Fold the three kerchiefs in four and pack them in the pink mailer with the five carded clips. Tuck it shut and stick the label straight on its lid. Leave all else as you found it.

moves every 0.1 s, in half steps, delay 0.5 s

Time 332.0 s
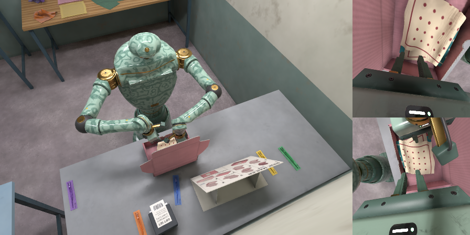C556 R477765389533593514538500407023e389723387 L511787385506599487463514592035e557727445

hold
hold
L497506499504500503510
L496514500508500503518
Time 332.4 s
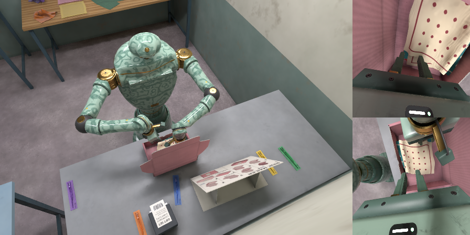C556 R477765389533593514538500407023e389723387 L512795381507598484463517591035e555733444

L494520501509500504500
L494518501509500504500
L496518500506500503500
L498518501505500502500
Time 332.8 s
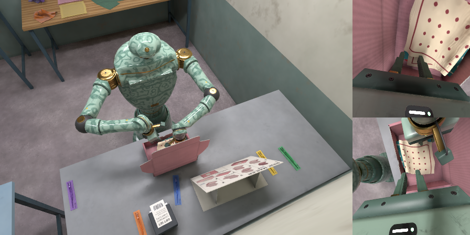C556 R477765389533593514538500407023e389723387 L512795381506599485463516591045e555733444

L500518500
L500518500503500501503
L500518500
L500518500
